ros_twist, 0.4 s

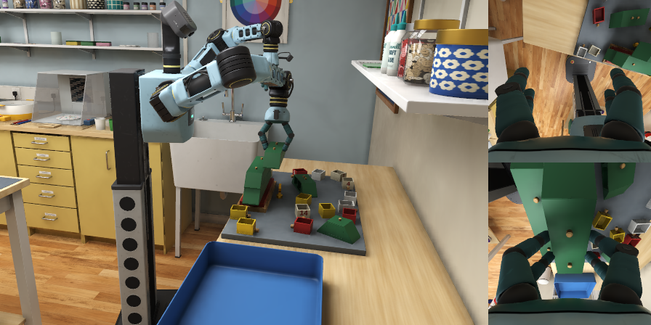R 418 -167 1079, -4 -19 -98, 97 -24 1, 47, tips 19 -32 131, 19 32 131, -19 32 131, -19 -32 131. L 424 164 1246, 0 0 -100, 0 -100 0, 112, tips 19 66 131, 19 -66 131, -19 -66 131, -19 66 131. Base. Camera 242 -1441 1417, 5 95 -30, 100 -5 2

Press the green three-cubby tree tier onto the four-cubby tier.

right_twist: {linear: {x: -0.098, y: 0.021, z: -0.017}, angular: {x: -0.01, y: 0.02, z: 0.00}}
right_gripper: {position: 0.033}
right_thumb: {thumb_x: 0.000, thumb_y: 0.000, thumb_z: 0.000}
right_index: {index_x: 0.000, index_y: 0.000, index_z: 0.000}
right_middle: {middle_x: 0.000, middle_y: 0.000, middle_z: 0.000}
right_ring: {ring_x: 0.000, ring_y: 0.000, ring_z: 0.000}
left_twist: {linear: {x: 0.000, y: 0.000, z: 0.000}, angular: {x: 0.00, y: 0.00, z: 0.00}}
left_gripper: {position: 0.112}
left_thumb: {thumb_x: 0.000, thumb_y: 0.000, thumb_z: 0.000}
left_index: {index_x: 0.000, index_y: 0.000, index_z: 0.000}
left_middle: {middle_x: 0.000, middle_y: 0.000, middle_z: 0.000}
left_ring: {ring_x: 0.000, ring_y: 0.000, ring_z: 0.000}
cmd_vel: {linear: {x: 0.000, y: 0.000}, angular: {z: 0.000}}
